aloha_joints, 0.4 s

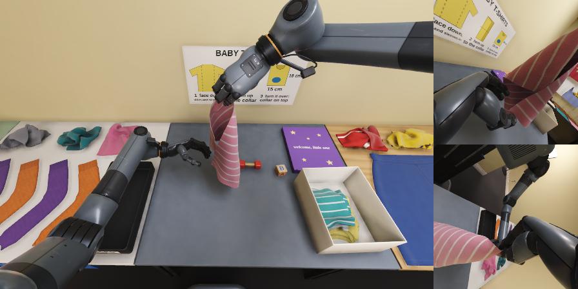R joints 102 68 -101 95 -23 57 51, 538 -24 460, 42 40 -81, -74 67 -6, 0, tips 13 40 123, 24 49 124, 6 53 127, -13 48 121. L joints 26 20 -12 68 103 -76 -6, 554 54 189, -54 -81 -24, -83 55 0, 43, tips 17 -17 124, 26 -76 125, 6 -76 125, -15 -77 121. Torso joints 776. Base. Head 0 49. Camera 129 0 748, 66 0 -75, 0 -100 0
[0.456, 0.358, -0.203, 1.183, 1.804, -1.328, -0.101, 0.45, 0.017, -0.017, 0.124, 0.026, -0.076, 0.125, 0.006, -0.076, 0.125, -0.015, -0.077, 0.121, 1.783, 1.180, -1.756, 1.650, -0.399, 0.992, 0.893, 0.00, 0.013, 0.040, 0.123, 0.024, 0.049, 0.124, 0.006, 0.053, 0.127, -0.013, 0.048, 0.121, 0.776, 0.000, 0.000, 0.000, 0.002, 0.850]

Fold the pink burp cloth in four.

[0.475, 0.343, -0.209, 1.161, 1.806, -1.338, -0.100, 0.44, 0.017, -0.017, 0.124, 0.026, -0.076, 0.125, 0.006, -0.076, 0.125, -0.015, -0.077, 0.121, 1.783, 1.180, -1.756, 1.650, -0.399, 0.993, 0.892, 0.01, 0.021, 0.074, 0.106, 0.022, 0.028, 0.114, 0.006, 0.039, 0.119, -0.013, 0.048, 0.121, 0.776, 0.000, 0.000, 0.000, 0.000, 0.850]
